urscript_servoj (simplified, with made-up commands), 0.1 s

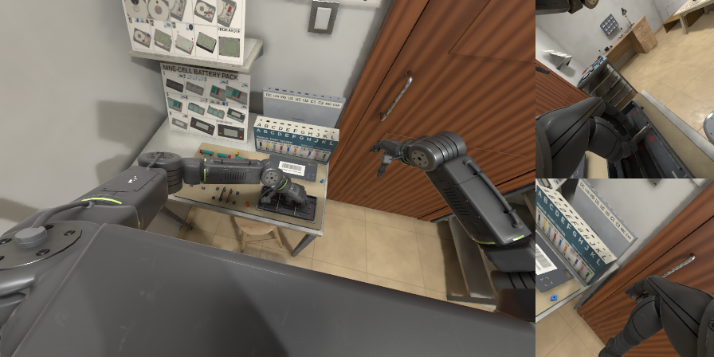R joints 28 52 -32 112 41 -71 30, 527 -264 214, 0 0 -100, 99 14 0, 81, tips 13 -10 103, 18 89 104, 3 89 105, -11 90 102, -24 88 86. L joints 50 27 -90 90 81 -37 -41, 391 -38 49, -1 -9 -100, 6 99 -9, 16, tips 12 -25 104, 20 -54 105, 5 -53 105, -8 -34 54, -19 -33 49. Torso joints 842. Base. Head 12 60. Camera 119 12 695, 49 11 -87, 21 -98 0
right: servoj([0.4926, 0.9086, -0.5501, 1.9506, 0.7238, -1.2429, 0.5244])
right: rq_move(0)
right: set_thumb([0.013, -0.010, 0.103])
right: set_index([0.018, 0.089, 0.104])
right: set_middle([0.003, 0.089, 0.105])
right: set_ring([-0.011, 0.090, 0.102])
right: set_little([-0.024, 0.088, 0.086])
left: servoj([0.8743, 0.4651, -1.5735, 1.5756, 1.4072, -0.6458, -0.7164])
left: rq_move(206)
left: set_thumb([0.012, -0.025, 0.104])
left: set_index([0.020, -0.054, 0.105])
left: set_middle([0.005, -0.053, 0.105])
left: set_ring([-0.008, -0.034, 0.054])
left: set_little([-0.019, -0.033, 0.049])
set_torso([0.842])
set_base([0.000, 0.000, 0.0000])
set_head([0.2107, 1.0461])

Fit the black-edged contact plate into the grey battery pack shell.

right: servoj([0.4949, 0.9085, -0.5500, 1.9534, 0.7241, -1.2472, 0.5258])
left: servoj([0.8972, 0.6573, -1.5638, 1.7122, 1.4816, -0.6710, -0.7837])
left: rq_move(204)
left: set_ring([-0.008, -0.034, 0.055])
left: set_little([-0.018, -0.033, 0.049])
set_torso([0.841])
